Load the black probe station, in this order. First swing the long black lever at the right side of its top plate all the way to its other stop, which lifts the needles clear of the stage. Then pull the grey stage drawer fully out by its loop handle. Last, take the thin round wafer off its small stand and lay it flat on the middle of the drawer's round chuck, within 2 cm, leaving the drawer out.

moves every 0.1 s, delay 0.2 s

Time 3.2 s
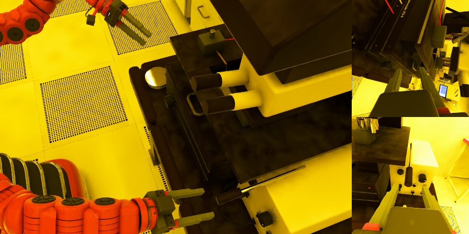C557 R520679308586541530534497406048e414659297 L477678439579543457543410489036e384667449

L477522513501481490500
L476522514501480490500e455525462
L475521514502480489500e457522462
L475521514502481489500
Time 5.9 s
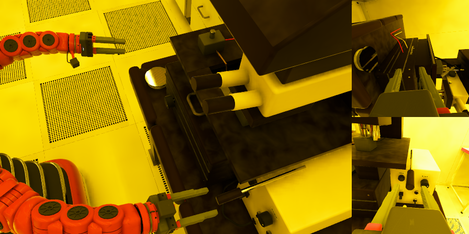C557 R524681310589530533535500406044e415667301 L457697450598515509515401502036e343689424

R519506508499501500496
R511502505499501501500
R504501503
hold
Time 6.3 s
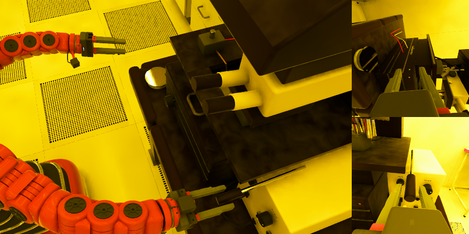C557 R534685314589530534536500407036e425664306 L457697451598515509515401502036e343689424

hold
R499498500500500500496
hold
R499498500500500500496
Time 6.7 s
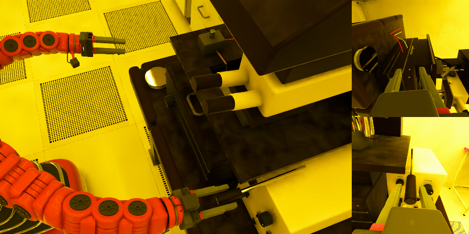C557 R536686314589531533535500406036e426664306 L457697451598515509515401502036e343689424

hold
R499497500500500499496
hold
R499498500500500500496
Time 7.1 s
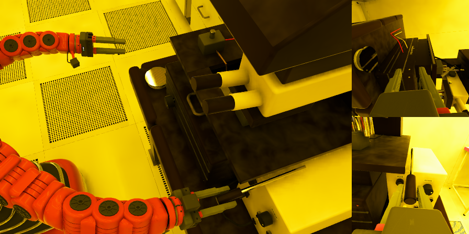C557 R536686314589531533535500406028e427664306 L457697450598515509515401502036e343689424

hold
R499498501500500500496
hold
R499498501500500500496
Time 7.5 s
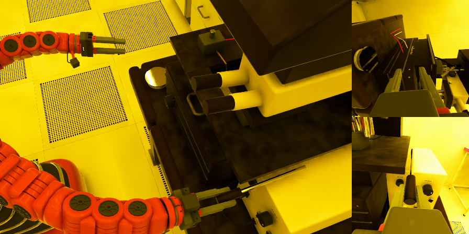C557 R536686314589531533535500406022e427664306 L457697451598515509515401502036e343689424

R499495500499500502500
R498490500498500504500
R498482500497500508500
R499476501496500512500
R500472501495500514500
R501470501495500514500 L498499501
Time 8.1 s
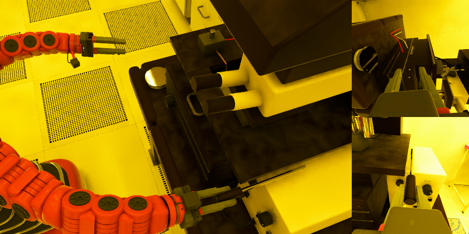C557 R535683314587536532535500406022e427661306 L457697451598515509515401502036e343689424

R502472501495500512500
R502477501496500510500
R502483501497500507500
R502488501498500504500
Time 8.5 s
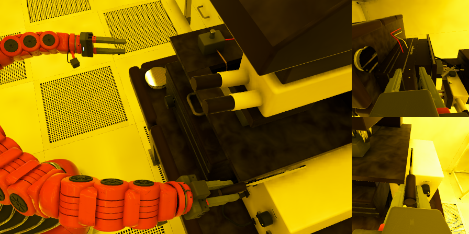C557 R535674314579554529535500406022e433647305 L457697451598515509515401502036e343689425

hold
R500496501500500500500 L499499500
hold
hold
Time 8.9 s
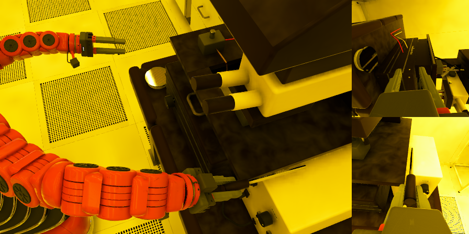C557 R536670314575560528535500406022e437640306 L457697451598515509515401502036e343689425

hold
hold
R500496501500500499510
R500496501500500499505
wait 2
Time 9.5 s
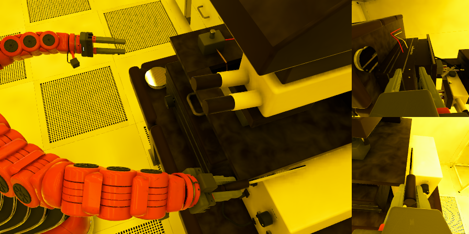C557 R536670314575560528535500406023e437640306 L457697450598515509515401502036e343689425

R498498499500500500515
R496496499
R493493498500500500517
R487488496
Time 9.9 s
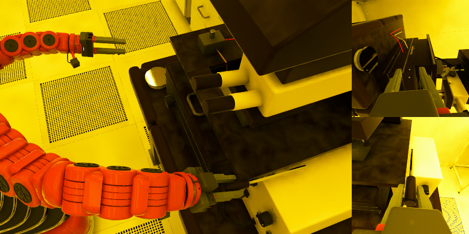C557 R536670315575560528535500406027e437640306 L457697451598515509515401502036e343689425

R481484494
R475482494
R471483496500500501496
R469488503500499502500
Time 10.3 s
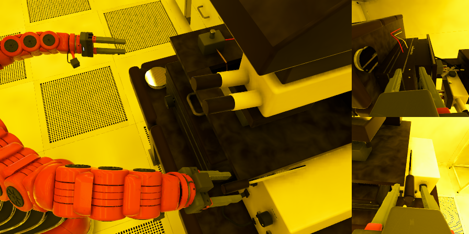C557 R533666313575560527534500406044e434640303 L457697451598515509515401502036e343689425

R470495515500498503496
R472508530500498504496
R474517542499498504496e483509509
R477523551499499504496
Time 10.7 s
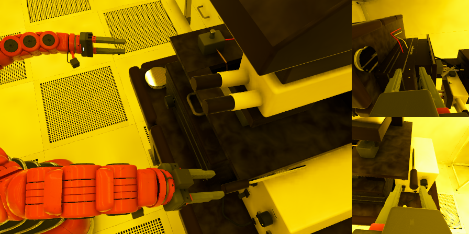C557 R524661312575561527534499406037e426640298 L457697450598515509515401502036e343689425

R479525556500499504496
R484523560501500502496
R487523560501500502496
R491521561501501501496
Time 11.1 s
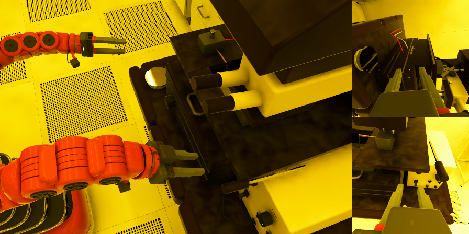C557 R514668330572565526535499406029e420644303 L457697451598515509515401502036e343689425

R493521561500501502496
R496520561500501503496
R498518562499500505496
R499518562498500507496
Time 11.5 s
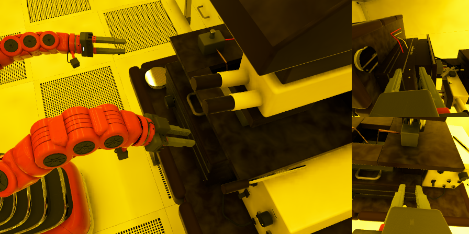C557 R511677352571566526534501406021e420649314 L457697451598515509515401502036e343689425

R501517560496500508496
R502515555496499508496
R501513548496499508496
R500510534497499507500
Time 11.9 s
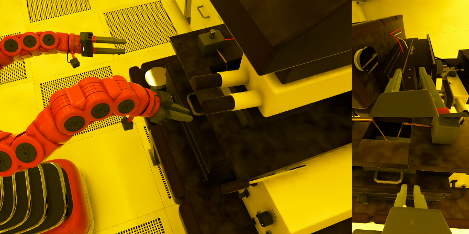C557 R511684374565572524533501406013e426652332 L457697451598515509515401502036e343689424

R500504524497500505497
R499501512
R498500505499500501497
hold
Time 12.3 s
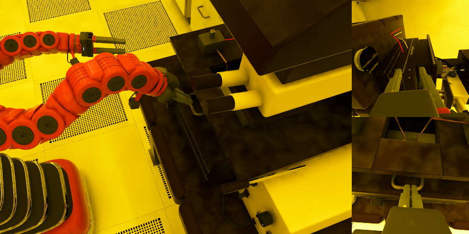C557 R511689388558578522535501406001e431650347 L457697451598515509515401502036e343689424

hold
hold
hold
hold
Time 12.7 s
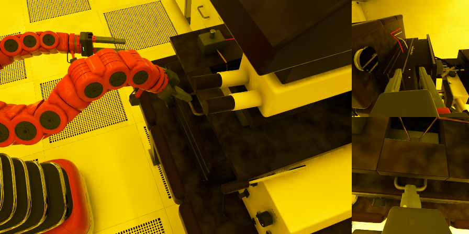C557 R511689390558579521535500406000e431650349 L457697451598515509515401502036e343689425

R499499499
R500499498
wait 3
R501501501
R503505502
R507510504
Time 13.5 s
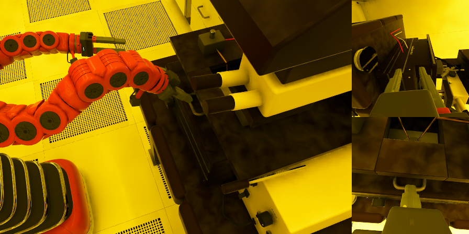C557 R511689389558579521535500406000e431650349 L457697451598515509515401502036e343689425

R510514504
R511515505
R510513504
R507509502
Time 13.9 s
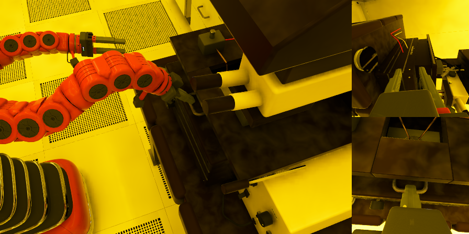C557 R513692390557579521535500406000e432651352 L457697451598515509515401502036e343689425

R503504500
R493501497
R484500494
R475500491
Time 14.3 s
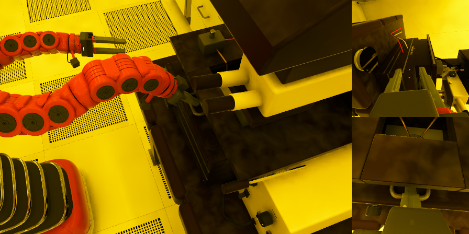C557 R517697392557579522535500406000e433651355 L457697451598515509515401502036e343689425

R468501488e482508473
R462503486
R459505485
R455507484
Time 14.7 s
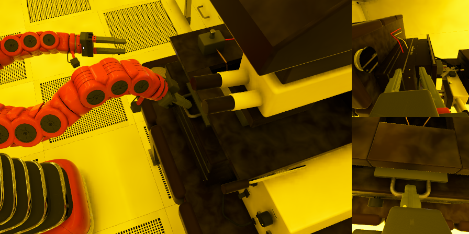C557 R511697390558578521535500406000e428654348 L457697451598515509515401502036e343689425

R453507483
R451506482
R451505482
R455504484
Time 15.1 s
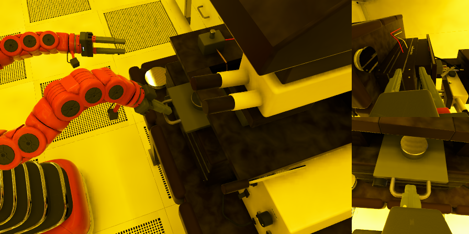C557 R496698384559578521534499406000e418658336 L457697451598515509515401502036e343689425

R461503486e474503480
R471502490
R479501492
R486501495
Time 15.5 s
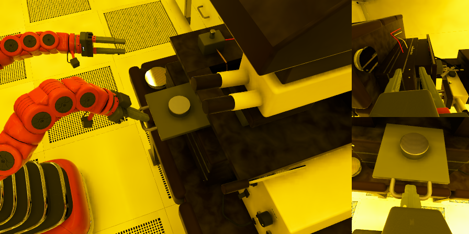C557 R478699377559578521534500406000e407660327 L457697451598515509515401502036e343689425

R491501496
hold
hold
hold
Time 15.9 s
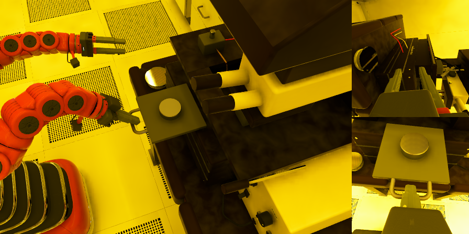C557 R473699375558578521535500406000e403661324 L457697451598515509515401502036e343689425

R495498498
R493494497
R491488495
R490482493500500500510
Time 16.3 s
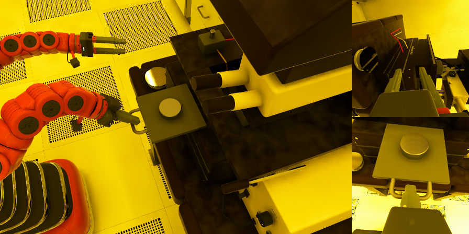C557 R473699375558578522535500406000e402661324 L457697451598515509515401502036e343689425

R496479487501499499508
R504479481502499498518
R517485472503499497500
R527492464504499495525
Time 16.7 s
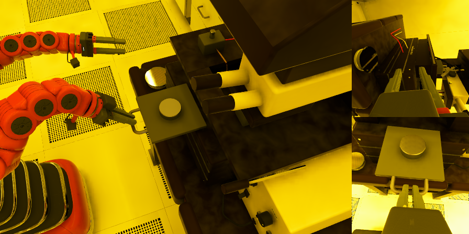C557 R470694373558578522535500406010e401659323 L456697451598515509515401502036e343689425

R533494456504499491500e493498468
R534494450504500488511e488498466
R532493446504501486500
R529492445503502486500
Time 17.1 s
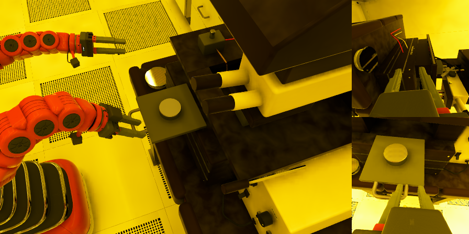C557 R479690361562574526537502407031e401658314 L457697451598515509515401502036e343689425

R525493449502502488500
R521493456502502490500
R515494467501502492500
R509496477
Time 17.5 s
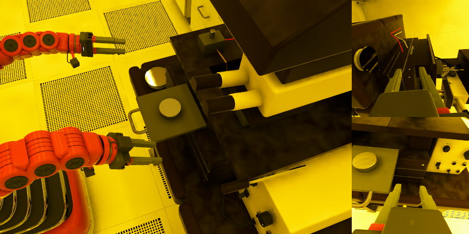C557 R489688344571564529536501407038e397658303 L457697450598515509515401502036e343689425

R504497488500501497500
hold
hold
hold
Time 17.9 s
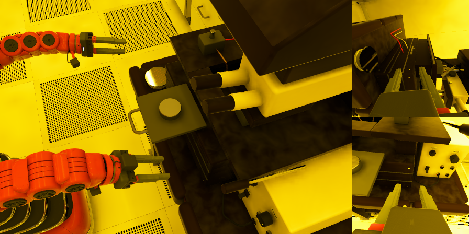C557 R495687333576558529535500406038e395659300 L457697451598515509515401502036e343689425

hold
hold
R499498501
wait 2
R499499501
hold
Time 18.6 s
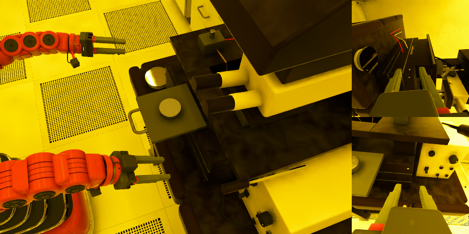C557 R495687333577557528534500406038e395659300 L457697451598515509515401502036e343689425

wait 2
R498500500 L499500500
R498505500e500505499 L499505500e501507501
R499512500e501512499 L499512500e501514500
R499519500e501520499 L499520501e500521500
R499525501e500525501 L499526501e499524503
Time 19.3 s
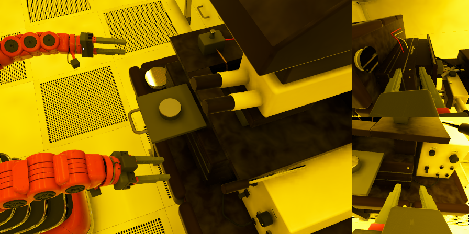C557 R495689333577557528534500406038e395659300 L457698450598515509515401502036e343689425

R499528500e500527501 L499528501e498525505
R499526501e500526501 L498527500e499525503
R499523500e501524500 L498523500e500524500
R499522500e500524500 L499523499e500524500
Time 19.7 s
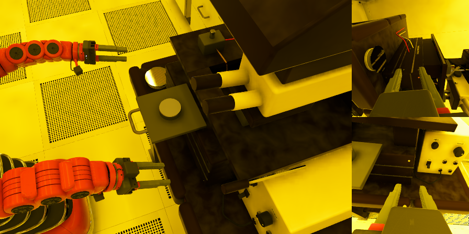C557 R495698333577557528535500406038e395668300 L457708451598515509515401501036e343698426

R499523499e501524500 L499523500e501524500
R499521500e501524500 L499522500e501524499
R499523500e501524500 L499523500e501524500
R499522500e501524500 L499523500e501524501
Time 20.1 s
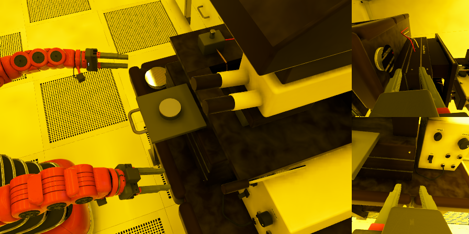C557 R495707333577557528534500406038e395677300 L457717451598515509515401502036e343707426

R499522500e501524500 L499522500e501524500
R499522500e501524500 L499522500e501524499
R499522500e501524500 L499522500e501524499
R499522500e501524500 L499522500e501524500
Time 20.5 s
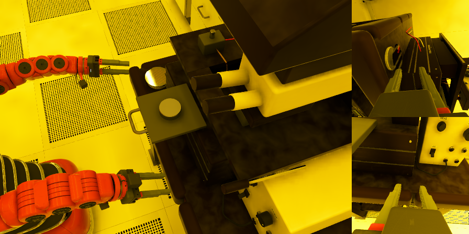C557 R495715333577557528534500406038e395685300 L457725451598515509515401502036e343715426

R499518500e501522499 L499519500e502523497
R499512500e501517499 L499513501e503518496
Le502510497
R499500501
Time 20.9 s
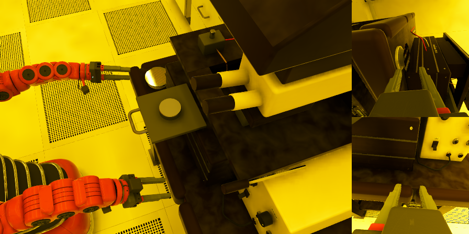C557 R495724333577557528534500406038e395694300 L457734450598515509515401502036e343724426

L499499500
hold
hold
L504500500
L509501501
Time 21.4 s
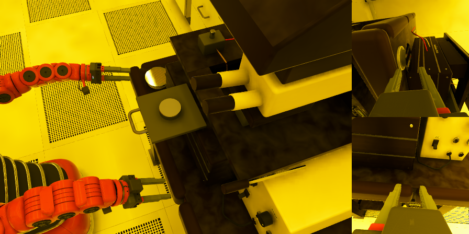C557 R495725333577557528534500406038e395696300 L457734451598515509515401502036e343727425

L519503502
L525504503500500501500
L528503503
L526502502
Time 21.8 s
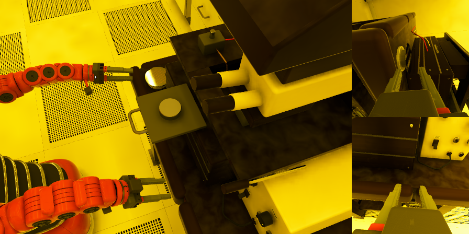C557 R495725333577557528534500406038e395696300 L459735451598515509515401502036e346727426

L520502501
L517499501
L511499501
L507500501
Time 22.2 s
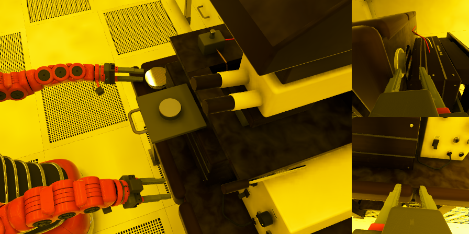C557 R495725333577557528534500406038e395696300 L469737452598516509516401502036e355726429

hold
hold
hold
L499499501500500500496
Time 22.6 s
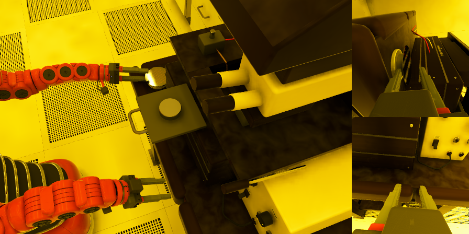C557 R495725333577557528534500406038e395696300 L474737452598516509516401502036e359726430

hold
hold
hold
L499499500500500500496
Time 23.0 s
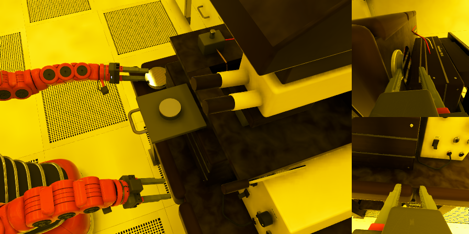C557 R495725333577557528534500406038e395696300 L473737452598516509516401501032e359726430

hold
L499499500500500500496
hold
L499499500500500500496
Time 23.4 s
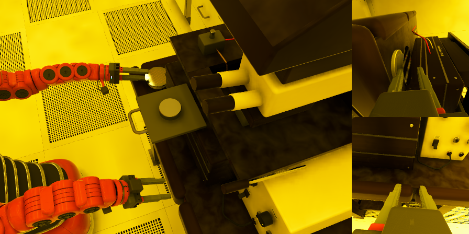C557 R495725333577557528534500406038e395696300 L473737452598516509516401501024e359726430

hold
L499499500500500500496
hold
L499498500500500499496
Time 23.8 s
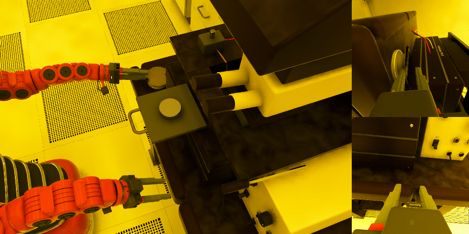C557 R495725333577557528534500406038e395696300 L473737452598516509516401501016e359726429

hold
L499499500500500500497
hold
L499499501500500500497
